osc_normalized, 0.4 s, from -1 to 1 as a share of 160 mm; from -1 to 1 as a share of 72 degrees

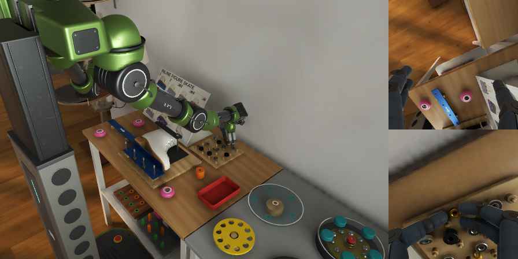R 717 -142 14, -1 0 -100, -40 -92 0, 16, tips 0 -17 130, 12 16 130, -12 16 130. L 534 539 223, 0 -1 -100, 82 -57 0, 126, tips 0 75 145, 12 -74 147, -12 -74 147. Base. Camera -333 -908 960, 60 57 -56, 71 -71 3

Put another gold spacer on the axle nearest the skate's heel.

[0.000, 0.000, 0.000, 0.000, 0.000, 0.000, 0.86, 0.000, 0.032, 0.000, 0.000, -0.032, 0.000, 0.000, -0.032, 0.000, 0.000, 0.000, 0.000, 0.000, 0.000, 0.000, -1.00, 0.000, 0.000, 0.000, 0.000, 0.000, 0.000, 0.000, 0.000, 0.000, 0.000, 0.000, 0.000]
